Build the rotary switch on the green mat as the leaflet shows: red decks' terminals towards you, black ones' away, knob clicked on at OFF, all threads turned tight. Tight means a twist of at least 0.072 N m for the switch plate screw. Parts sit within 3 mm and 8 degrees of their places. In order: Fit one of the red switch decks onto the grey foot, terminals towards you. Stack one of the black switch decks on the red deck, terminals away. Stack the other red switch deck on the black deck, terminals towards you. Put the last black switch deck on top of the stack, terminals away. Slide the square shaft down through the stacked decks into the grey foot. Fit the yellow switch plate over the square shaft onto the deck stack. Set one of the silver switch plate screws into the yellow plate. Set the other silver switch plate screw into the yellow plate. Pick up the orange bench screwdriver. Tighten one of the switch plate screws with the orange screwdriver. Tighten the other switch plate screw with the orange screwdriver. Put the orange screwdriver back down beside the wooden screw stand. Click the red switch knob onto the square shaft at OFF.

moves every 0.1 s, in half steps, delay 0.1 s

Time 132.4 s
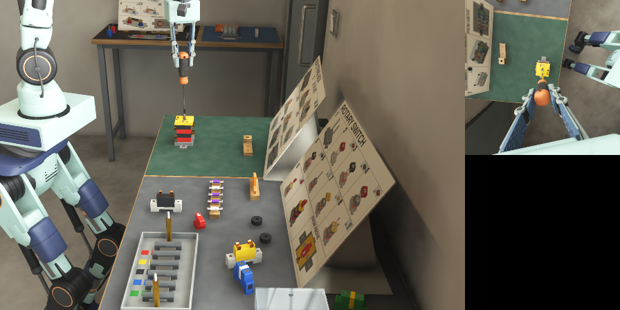C527 R464598617500600503416502445031e382508593

R499500498500388500500
R499500498500386500500e502500506
R500500500500386500500
R501500502500388500500
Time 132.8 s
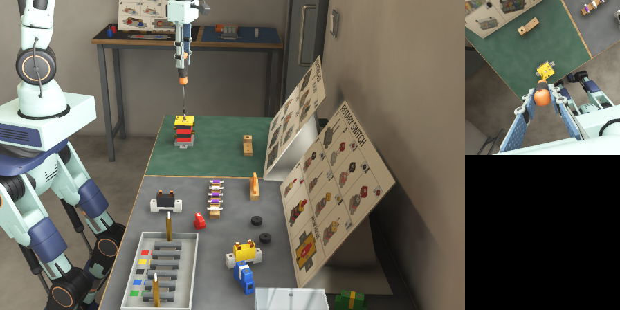C527 R464598617497600502487501401031e384508593

R501500497500386500500
R499500498500386500500
R499500498500386500500
R500498500501386502500
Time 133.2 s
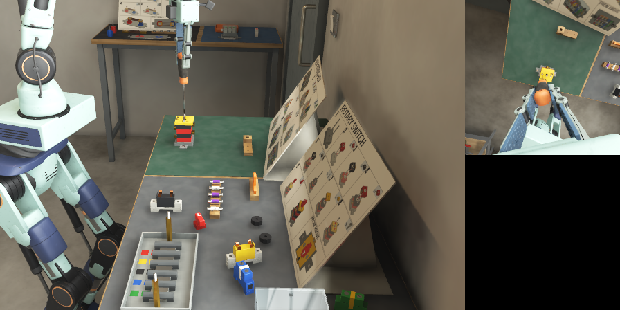C527 R464599617498600499566501425031e384508593

R502498499501386502500
R502500499500386500500
R502500499502388499500
R500500500500386500500
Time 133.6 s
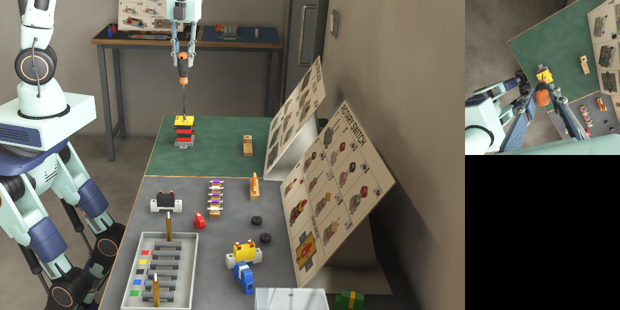C527 R464598617499600497599501490031e384508592

R500500500500388500500
R501500502500386500500
R501498502502386499500
R503498501500386500500
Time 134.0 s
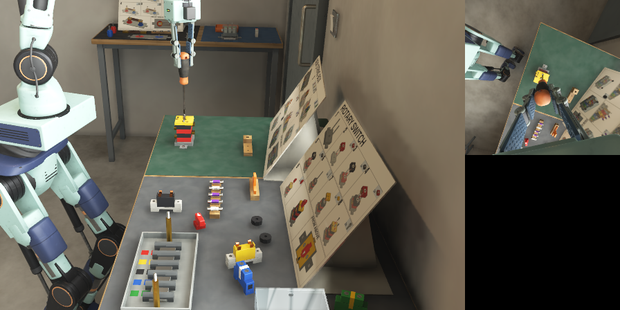C527 R464599617502600497565501576031e382508590

R501500502500394500500
R500510500500432500500
R500516500500484500500
R500512500500546500500
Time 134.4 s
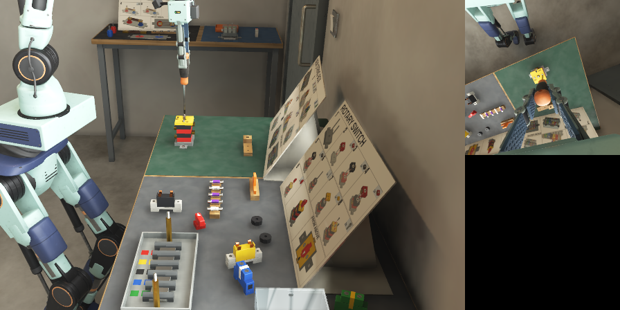C527 R465599617504600498510501599031e382507590

R499504498500592500500
R499504498500614500500
R499504498500618500500
R498504501500620500500
